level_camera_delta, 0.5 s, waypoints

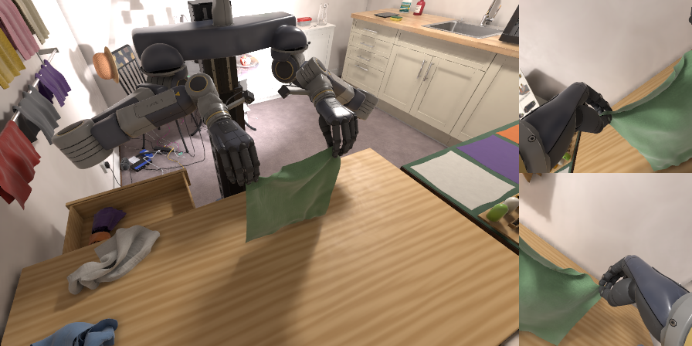R -31 376 402, 23 88 -40, 45 -47 -76, 0, tips 16 43 122, 21 56 125, 4 54 124, -13 52 122, -28 53 109. L 185 385 501, 13 88 -45, -29 47 84, 0, tips 15 -43 123, 21 -55 125, 4 -54 124, -13 -50 122, -27 -52 109. Base. Camera 1449, -2 67 74, 100 3 0

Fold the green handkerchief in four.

R518529461500500500500t500505498i499495498m500500500r500501500l500500500 L519534460500499498500t501494497i500505498m500500500r500500500l500500500 B500500500
